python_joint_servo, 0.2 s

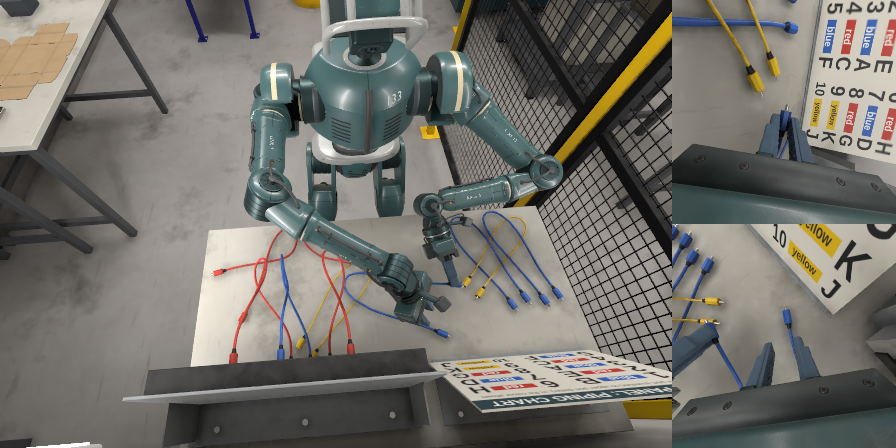R joints 97 4 -112 69 105 -43 -1, 558 107 73, 22 45 -87, 89 -46 0, 28. L joints 61 45 -88 127 7 -99 172, 474 198 58, 78 28 -56, 60 -8 80, 14. Torso joints 382. Base. Camera 750 -108 887, -49 1 -87, 7 100 -2
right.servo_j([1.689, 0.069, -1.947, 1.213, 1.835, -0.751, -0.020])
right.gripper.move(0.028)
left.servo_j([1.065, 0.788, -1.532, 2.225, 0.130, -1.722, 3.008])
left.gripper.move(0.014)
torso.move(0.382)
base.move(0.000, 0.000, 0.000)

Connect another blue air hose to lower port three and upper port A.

right.servo_j([1.614, -0.030, -1.926, 1.023, 1.859, -0.765, -0.115])
left.servo_j([1.045, 0.788, -1.514, 2.224, 0.116, -1.716, 2.994])
left.gripper.move(0.000)
